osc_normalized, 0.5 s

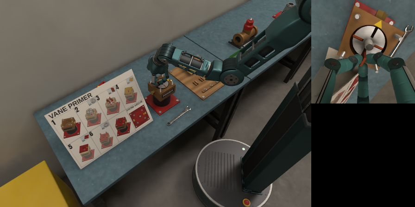R 548 -83 163, 1 -2 -100, -71 71 -2, 7, tips 0 -10 153, 11 6 151, -11 6 152. Base. Camera 395 659 950, 14 -60 -78, -98 -19 -2

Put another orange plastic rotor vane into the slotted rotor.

[0.000, -0.002, -0.070, 0.000, 0.000, 0.000, 1.00, 0.000, 0.000, 0.000, 0.000, 0.000, 0.000, 0.000, 0.000, 0.000, 0.000, 0.000, 0.000]
